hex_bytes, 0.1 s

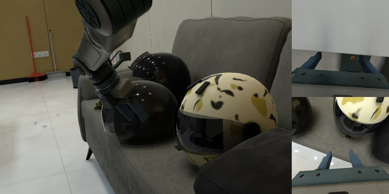R -49 274 932, 48 83 29, 67 -13 -73, 50. L -855 102 799, 0 100 0, 94 0 33, 110. Camera 469, -2 23 97, 100 8 0

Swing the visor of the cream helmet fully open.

7EB8228A37AE8508C48AC800800800800800800000
